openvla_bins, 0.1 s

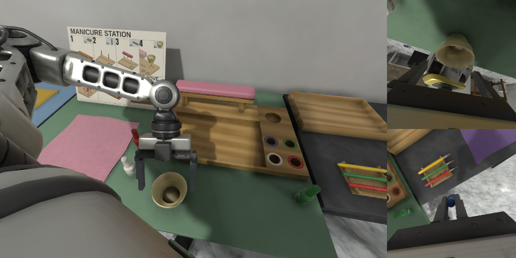R 516 150 256, 18 36 92, 89 34 -31, 17. L -64 133 373, -2 98 17, 100 2 -1, 110. Base. Head 31 48. Camera 1234, 0 -67 -74

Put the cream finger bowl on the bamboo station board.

128 128 128 128 128 128 0 128 128 128 128 128 128 255 128 128 128 128 128
